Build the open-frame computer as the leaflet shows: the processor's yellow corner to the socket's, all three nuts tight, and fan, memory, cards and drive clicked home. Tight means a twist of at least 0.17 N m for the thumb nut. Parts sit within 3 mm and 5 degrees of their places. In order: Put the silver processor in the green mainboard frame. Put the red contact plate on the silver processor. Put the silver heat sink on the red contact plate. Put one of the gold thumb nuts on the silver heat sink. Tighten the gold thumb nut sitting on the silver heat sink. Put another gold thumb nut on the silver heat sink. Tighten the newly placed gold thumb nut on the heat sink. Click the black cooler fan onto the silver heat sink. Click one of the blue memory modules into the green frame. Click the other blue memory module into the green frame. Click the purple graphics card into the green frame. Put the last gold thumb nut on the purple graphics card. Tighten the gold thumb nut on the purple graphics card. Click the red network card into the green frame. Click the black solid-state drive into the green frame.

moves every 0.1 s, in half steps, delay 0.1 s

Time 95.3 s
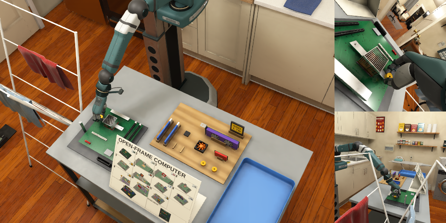C555 R375873504494600504447500415013t513534623i523559625m507566625e435772587

R492498506483536480500
R494500508483536480500
R494500508484534482500
R494500510482534482500
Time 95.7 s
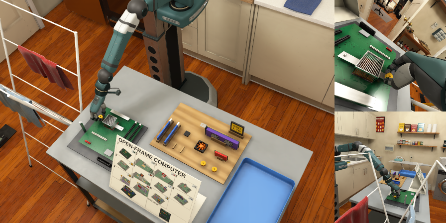C555 R375873504506600493428499430013t512535623i523559625m507567625e435771588

R494500510484530484500t511538479m498475488
R494500510486526486500
R494500510490518490500
hold
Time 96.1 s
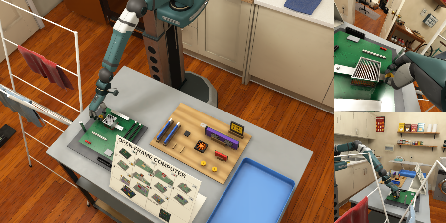C555 R375873504513597480417499445003t522542621i522556624m499565624e434770589

Rt497520488i498485493m506481492
Ri498484493
Rt496521487i499483492
Rt498521487i501480492m498482491
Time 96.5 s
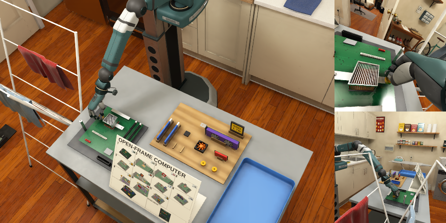C555 R374873504513597478415500447000t523552617i518556624m507558623e434770589

Rt497518490i502482493m498485493
Rt494502499i502491496m498493497
Rt492482505i502506500m498505500
Rt491473506i503512500m500512501
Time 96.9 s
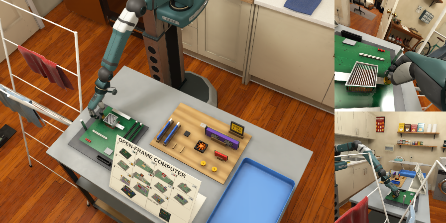C555 R374873504513597478415500447000t524552618i521558625m507557624e434770589

Rt492473507m500514502
Rt491473506i502507501m499508502
Rt490472505
Rt489470504m499499500
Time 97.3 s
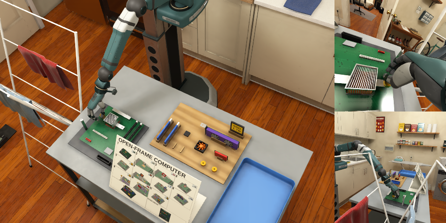C555 R374872504513597477415499447014t521541620i523569625m507570626e434769589

Rt488468504
Rt487468503
Rt486473501
Rt496496500
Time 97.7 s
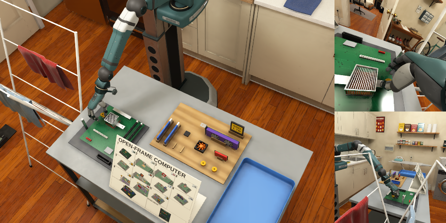C555 R374873505514597478415500447043t511511625i524569626m506569625e434770589

Rt504513501
Rt507517500
hold
R504500506i500501500m500501500
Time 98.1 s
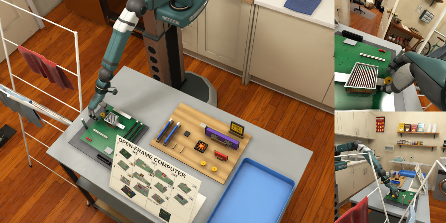C555 R374873505514597478415500447035t513519625i524569626m506569625e434770589

R513500520
R515500524504494504500t501504500
R510498514508484510500t500501500
R506500502510478514500
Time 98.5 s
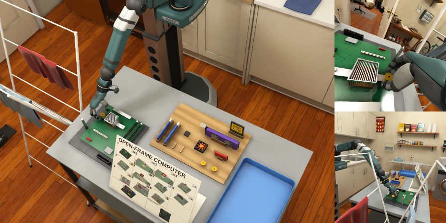C555 R376873508512597480417499445031t515524624i524570626m506570625e435766590

R504500496512472518500
R502500498515470520500
R502498498517468520500
R504500498517468520500
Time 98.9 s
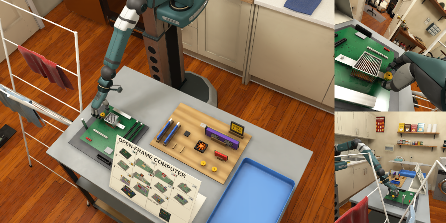C555 R377873508503600491430496429032t515524624i524570626m506570625e435766589

R504500498515468520500
R504500498515470520500
R502500498515470520500
R504500498515470520500
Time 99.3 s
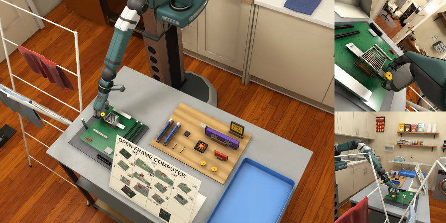C555 R377873508490599501448496415032t515523624i524570626m506570625e436766588

R504500498515470520500
R504500500512472518500
R504500500510476514500
R502500500508484510500
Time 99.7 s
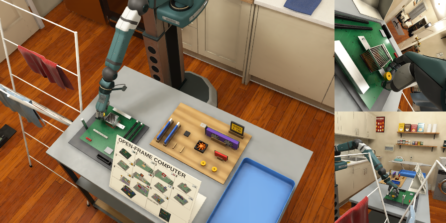C555 R377873508476597507467499406032t515523624i524570626m506570625e437766588

hold
hold
R500500500500500500500t500505500i500494500m500495500
hold
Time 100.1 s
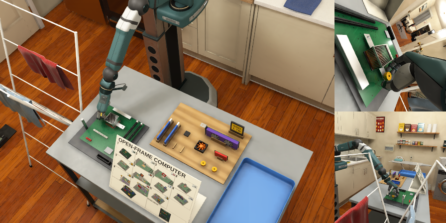C555 R377873508473596508472500404031t515524624i524570626m506570625e437766588

Rt500505500i500493500m500495500
Rt500504500m500500499
Rt500504500i500499499
Rt500504500
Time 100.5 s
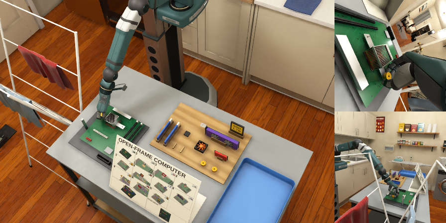C555 R377873508473596508472500404021t515531624i524565626m506568625e437766588

Rt500505500
Rt500504499i499495499m500498500
Rt501516494i498488497m500491497
Rt503527488i497482494m500486494
Rt503530486i497480493m499485493
Rm499485494
hold
Ri497480493
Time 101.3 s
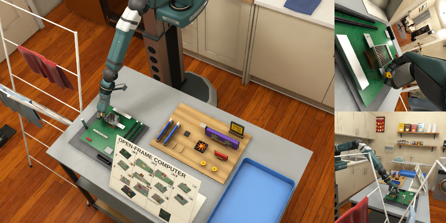C555 R377873508473596508472500404016t516534624i524565626m505566625e437766588

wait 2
R500498500498508494500
R498498500496516486500
R498498500494524482500
R498498500491528480500
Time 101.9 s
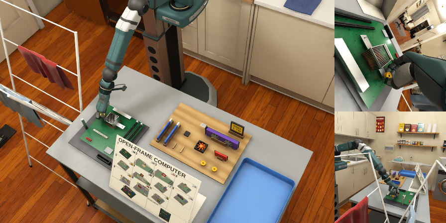C555 R377873508483598507460500408015t513534624i524562625m505566625e437767588

R496498502489532478500
R494498502489532480500i498484494
R496498504492526482500
R496498504494520488500t508530486
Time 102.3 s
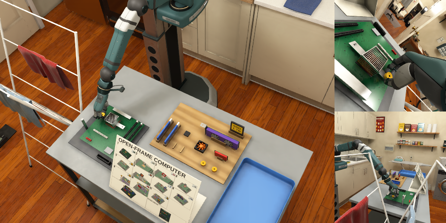C555 R377873508497600503443500418014t511535623i525561625m506566625e436768588

R498498502496512492500
R498498502
Rt510529487m500484493
hold
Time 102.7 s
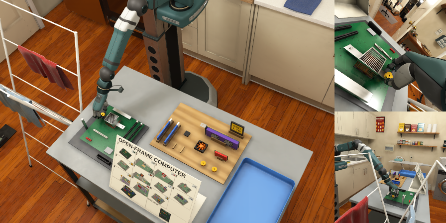C555 R377873508499600501440500420014t511534623i525561625m506566624e435768588

hold
hold
Rt511530486i495485494
R498496504
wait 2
R498496504496508496500
R498496504492516492500t512530486
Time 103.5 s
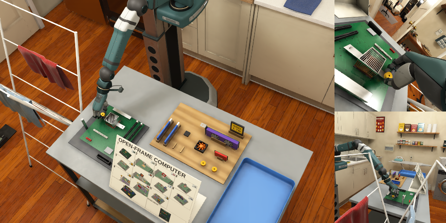C555 R377873508500600501439500421015t512534623i524562625m506566624e435768588

R496496504490522488500
R496496506490522488500
R496498506490520490500
R498498506492516492500
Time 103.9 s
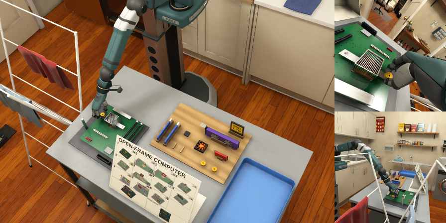C555 R377873508506600494430500429015t512534623i524562625m507567624e435767589

R498496504496510494500
R496498506t506527487m499483493
Rt500522490i497485494m499482493
Rt493514494i498487495m499485495
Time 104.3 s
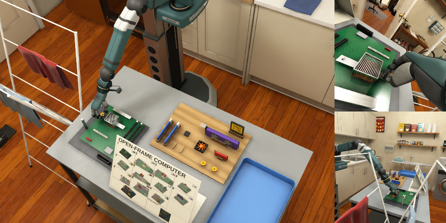C555 R377873507508599491426500433000t527551617i523557624m506564624e435767589

hold
Rt493512494i499487495m500487495
Rt494513493i498486495m500486494
hold
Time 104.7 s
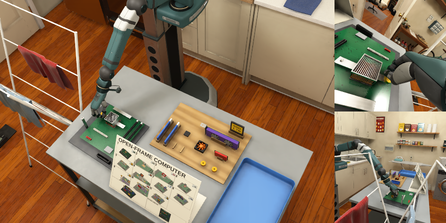C555 R376873508508599491426500433000t526552618i523556624m506561624e435767589

Rt494514493
Rt494515492i498485494m499487494
hold
R502502506500500500500i499483493
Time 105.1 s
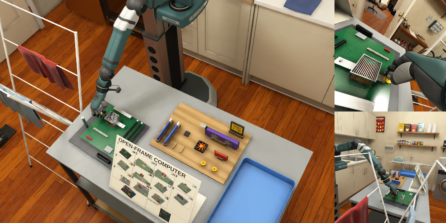C555 R376873508508599491426500433000t525553618i521558625m505558624e435767589

Rm500488494
hold
Rt496513493i496484493m500490495
R502500504t493500500i497493496m501498498
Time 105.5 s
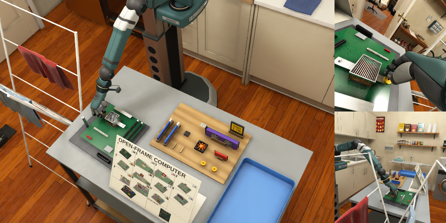C555 R376873508508599491425500433000t525553618i524558626m505556623e435767589

Rt490481505i500505499m501509501
Rt490472506i501511500m501513502
Rt491472506m501513502
Rt491471505m500506501
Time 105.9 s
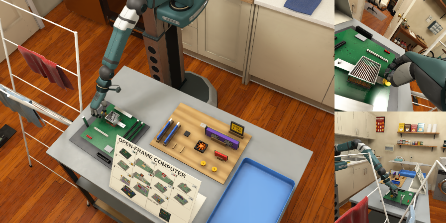C555 R376872507508599490425499433009t522544619i524568625m506568625e435766589

Rt490470505
Rt489468505
Rt488466504
Rt487465503
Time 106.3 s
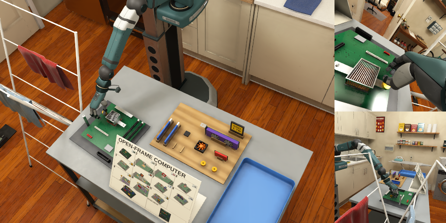C555 R376871507508599490425499433018t520536621i524570625m506570625e435766589

Rt487464502
Rt486464502
Rt486465502
Rt486465501
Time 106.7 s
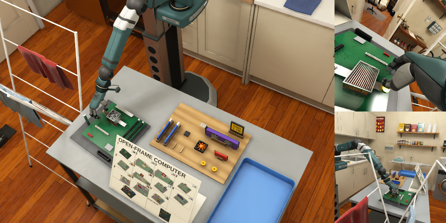C555 R375871507507599490425499434025t518530623i524570625m506570625e435766589

Rt486465500
Rt486465499
Rt486466498
Rt486466498
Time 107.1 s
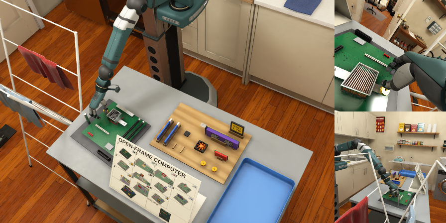C555 R375870507508599489425499434029t516525624i524570625m506570625e435766589

Rt485467497
R508514512t485467497
R506508510502500500500
R504500506t486470497
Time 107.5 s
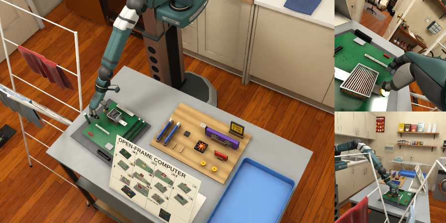C555 R375870506508599489425499434034t515520625i524570625m506570625e435766589

R502492506500500500500t487473497
R504484506t488478497
R502474500t503508501
R502482498t510523502
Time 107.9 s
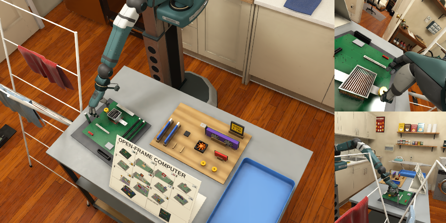C555 R375867507508599489425499434051t506504624i524570625m506570625e435764590

Rt511523502
Rt507515500
hold
hold
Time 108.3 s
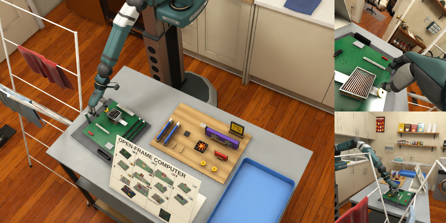C555 R375866507508599489425499434032t515522624i524570625m506570625e436763590

hold
hold
R502502498
hold
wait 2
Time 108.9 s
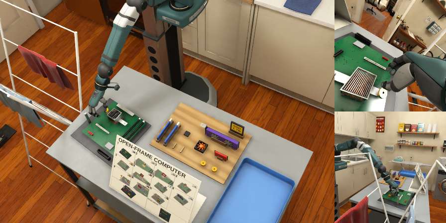C555 R376866507508599489425499434031t515523624i524570625m506570625e436764590

R502500504504492504500t500499500i500502500m500502500
R506502508506484510500
R508502512508482512500
R508502512508482512500
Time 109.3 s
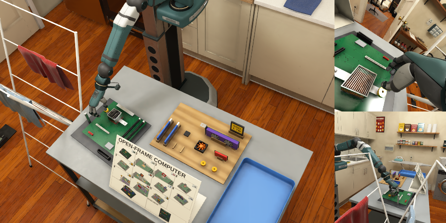C555 R376867508504600493430498429034t515522624i524571625m506571625e436762590

R508500512508480512500
R510502510510480512500
R510502510510480512500
R508502512508482512500
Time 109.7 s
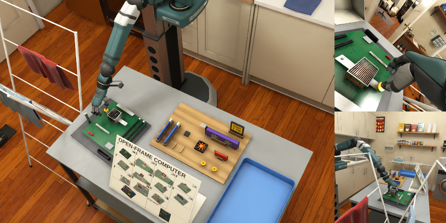C555 R378867510496600499440497420034t515522624i524572625m506572625e437761591

R508502512508482512500
R508502512508482512500
R510504510508480512500
R510504512508480512500
